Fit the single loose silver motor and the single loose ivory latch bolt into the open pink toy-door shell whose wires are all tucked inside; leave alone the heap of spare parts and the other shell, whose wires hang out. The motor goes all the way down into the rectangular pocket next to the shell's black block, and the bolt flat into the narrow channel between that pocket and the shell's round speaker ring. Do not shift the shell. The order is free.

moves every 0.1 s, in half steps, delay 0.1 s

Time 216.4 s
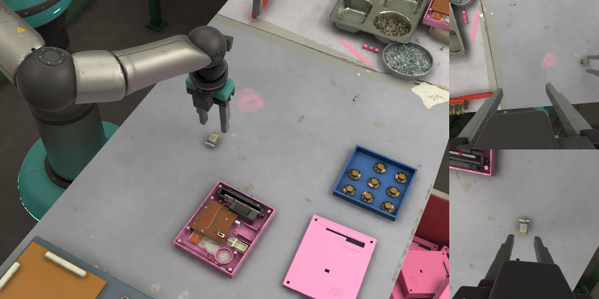C552 R504727438506599511410500544037e447649395 L529688491500600501453500412080e506639552

R504524499
R502524499
R502522499
R502516499
R500510500
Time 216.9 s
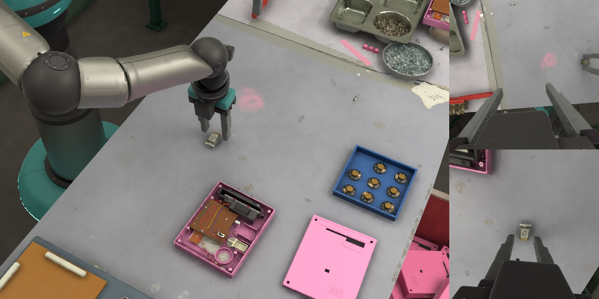C552 R505733438505599511410500544037e448652397 L529688491500600501453500412080e506639552

hold
hold
R500500500500502500478
hold
hold
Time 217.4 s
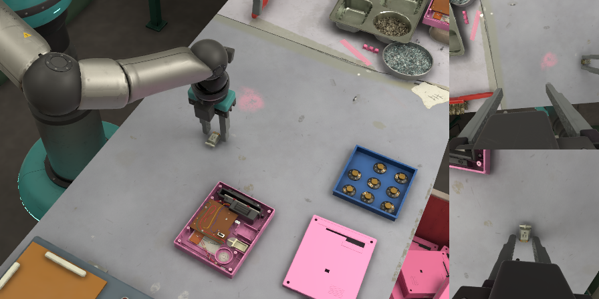C552 R505734438506599511411500545026e448653397 L529688491500600501453500412080e506639552

hold
hold
hold
R501476498
R504450491500502500500
R510438468500522500500
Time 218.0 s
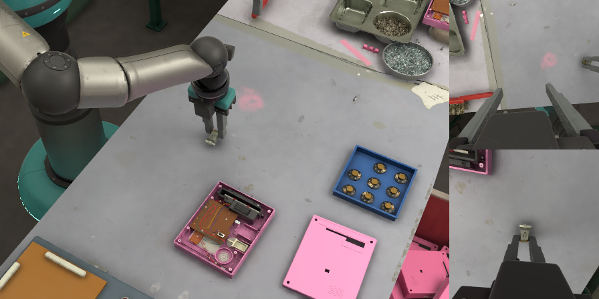C552 R505730438506599511411500545018e448652397 L530688491499600501453500412080e506639552

R517444441501544502500
R528458413501562502500
R533476395500574500500
R535492386500584500500
R536500384498588501500e495494497
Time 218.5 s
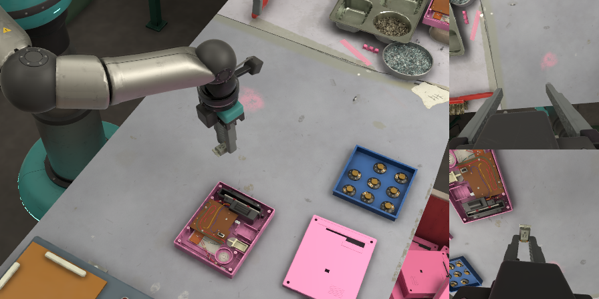C552 R511719417510599507445500583018e443646392 L529688491500600501453500412080e506639552

R537508386498590501500
R535512388498588501500
R529522396498584501500
R525528412498578501500
R518532439498564501500
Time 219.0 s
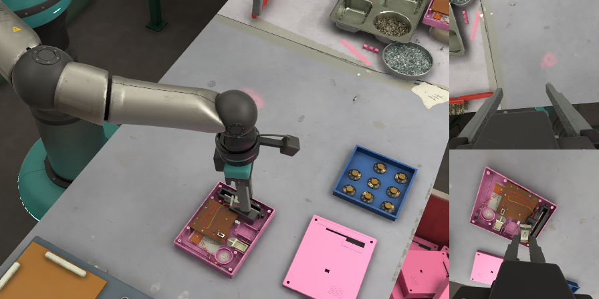C552 R519723388511599497523500597018e446648394 L529688491500600501453500412080e506639552

R511530466498548501500
R504518486498526501500
R501508496498510501500
hold
hold
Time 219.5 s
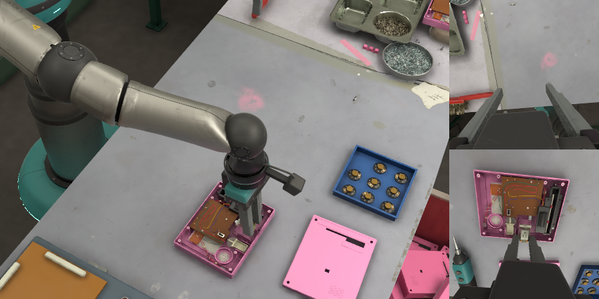C552 R521727381509599493551502586018e452652402 L529688491500600501453500412080e506639552

hold
R500504500
R501508498
R502510499
R500512500
R500512500
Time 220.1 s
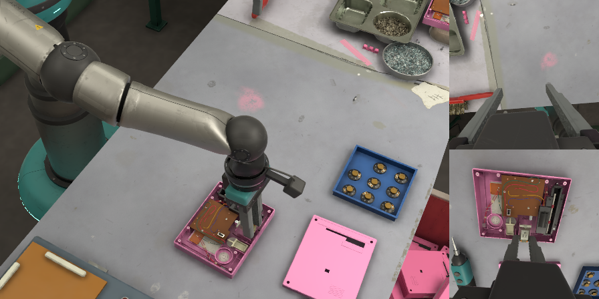C552 R522729380509599493551502586018e453653403 L529688491499600501453500412080e506639552

R500512500
R501510502
R500510500
R500508500
R500508500
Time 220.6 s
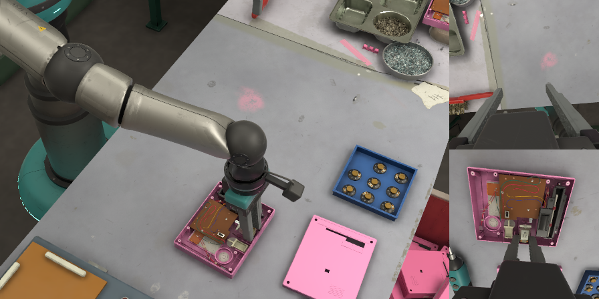C552 R521732380509599493551502586018e453655404 L529688491500600501453500412080e506639552

hold
hold
hold
R500500500500500500510
R500500500500500500505
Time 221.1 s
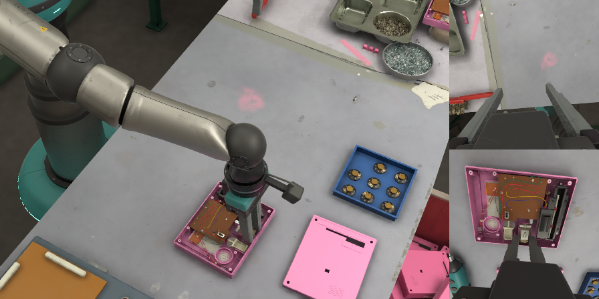C552 R521733380509599493551502586018e454656405 L529688491500600501453500412080e506639552

hold
hold
hold
hold
R500482500
R498462501500500500510
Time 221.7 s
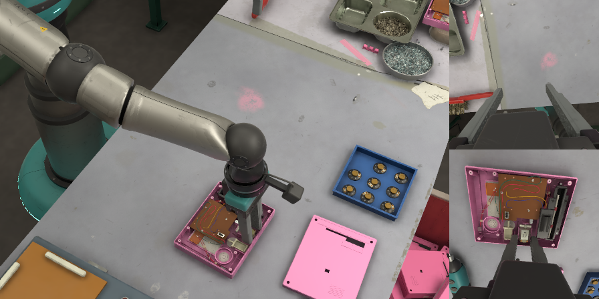C552 R521733380509599493551502586023e454656405 L529688491500600501453500412080e506639552

R495436504
R492420508500500500524
R485412513
R480418518501500502518
R478434519
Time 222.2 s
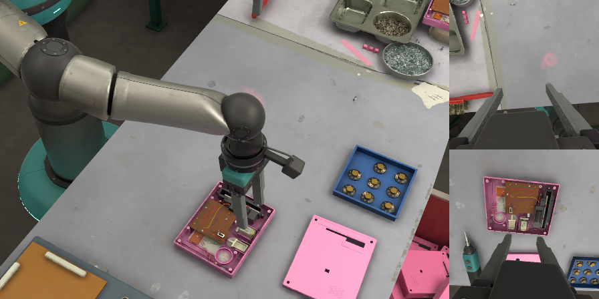C552 R520716382510599492551502586049e448645396 L530688491499600501453500412080e506639552

R482456518
R488478510
hold
hold
hold
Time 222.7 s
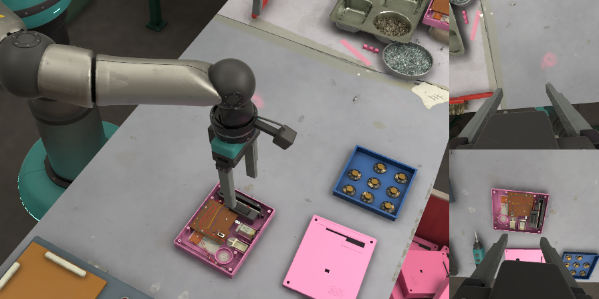C552 R516705385509599492551502586060e443638392 L529688491499600501453500412080e506639552

R501500502
hold
hold
hold
hold
hold
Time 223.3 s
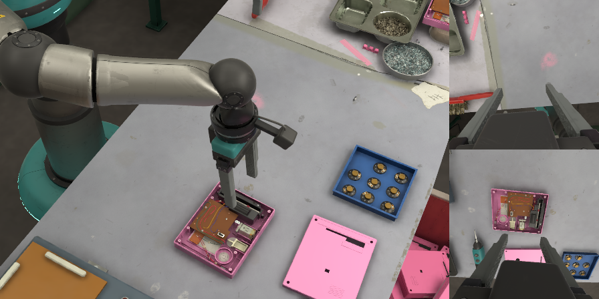C552 R516705386509599493551502586060e444639392 L529688491500600501453500412080e506639552

hold
hold
hold
hold
hold
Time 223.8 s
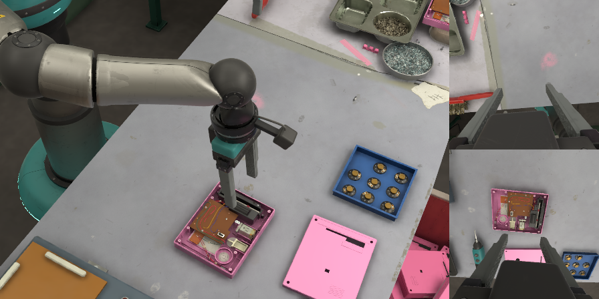C552 R516705386509599493551502586060e444638392 L529688491500600501453500412080e506639552

done
